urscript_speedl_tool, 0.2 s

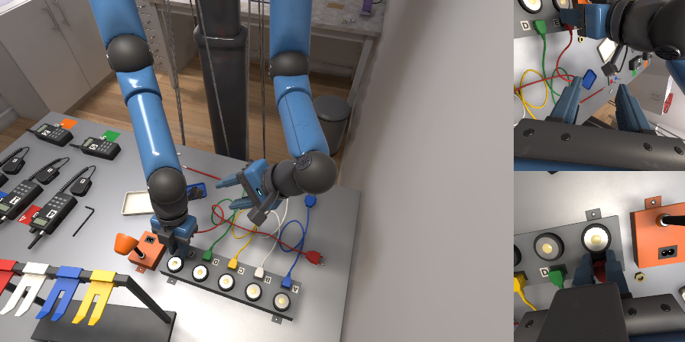R -197 701 309, -6 98 -18, -95 0 32, 20. L -60 537 369, -72 64 25, -49 -73 48, 47. Base. Camera 760, 0 78 63, 100 0 0

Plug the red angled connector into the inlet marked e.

speedl(in_tool([0.000, 0.000, 0.002, 0.00, 0.00, 0.00]), a=5) # right
rq_move(255) # right
speedl(in_tool([0.000, 0.000, 0.000, 0.00, 0.00, 0.00]), a=5) # left
rq_move(128) # left
set_base([0.000, 0.000, 0.00])
